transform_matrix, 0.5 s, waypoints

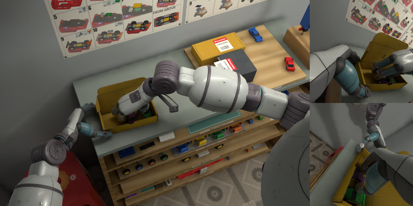R 707 166 827, 26 1 -96, -3 100 0, 39, tips 21 28 153, 30 87 155, 6 87 155. L 703 273 828, 8 -82 -57, -100 -7 -4, 88, tips 22 -3 153, 30 -112 155, 6 -112 154. Base. Camera 62 267 1863, 53 -16 -83, -28 -96 0
right matrix: -0.964 -0.025 0.264 0.707 -0.023 1.000 0.010 0.166 -0.264 0.003 -0.964 0.827; gripper: 0.039; thumb: 0.021 0.028 0.153; index: 0.030 0.087 0.155; middle: 0.006 0.087 0.155
left matrix: 0.007 -0.997 0.076 0.703 -0.570 -0.066 -0.819 0.273 0.822 -0.037 -0.569 0.828; gripper: 0.088; thumb: 0.022 -0.003 0.153; index: 0.030 -0.112 0.155; middle: 0.006 -0.112 0.154
base: 0.000 0.000 0.000

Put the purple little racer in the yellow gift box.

right matrix: -0.964 -0.025 0.264 0.707 -0.023 1.000 0.010 0.166 -0.265 0.003 -0.964 0.853; index: 0.030 0.088 0.155
left matrix: 0.005 -0.997 0.076 0.702 -0.571 -0.065 -0.818 0.273 0.821 -0.040 -0.570 0.828; gripper: 0.073; thumb: 0.021 -0.013 0.153; index: 0.029 -0.107 0.155; middle: 0.006 -0.107 0.153
